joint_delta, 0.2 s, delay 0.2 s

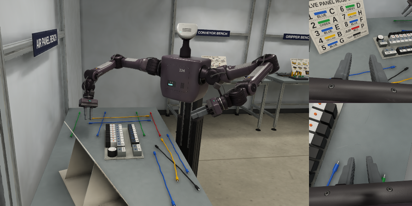R joints 112 86 -125 96 -52 18 -146, 495 -415 142, 35 37 -86, 90 -39 20, 22. L joints 13 113 -27 110 -4 47 -95, 497 309 346, 44 -76 -47, -87 -50 0, 33. Torso joints 769. Base. Camera 1532 790 742, -79 -54 -30, -57 82 5

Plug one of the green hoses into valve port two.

R365482478285720712647500 L499500501500500500500500 B500500500
